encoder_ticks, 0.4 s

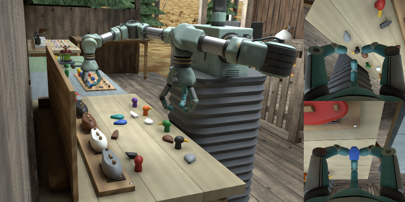R joints 100 60 -116 80 -107 88 -66, 518 -463 83, 0 1 -100, -54 -84 -1, 26, tips 0 -22 132, 18 11 132, -17 10 132. L joints 98 72 -87 125 -123 120 3, 370 350 186, 0 0 -100, 98 -18 0, 39, tips 0 28 132, 23 -14 132, -24 -14 133. Torso joints 400. Base. Camera 830 1241 507, -36 -89 -28, -93 36 4
3191,2726,733,2954,827,3054,1299,26,0,-22,132,18,11,132,-17,10,132,3160,2867,1058,3474,649,3411,2082,39,0,28,132,23,-14,132,-24,-14,133,400,0,0,2048

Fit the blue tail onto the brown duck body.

3179,2609,788,3013,803,3091,1743,23,0,-21,131,17,10,132,-16,9,131,3160,2867,1058,3474,649,3411,2082,39,0,28,133,24,-14,132,-24,-14,133,400,0,0,2048
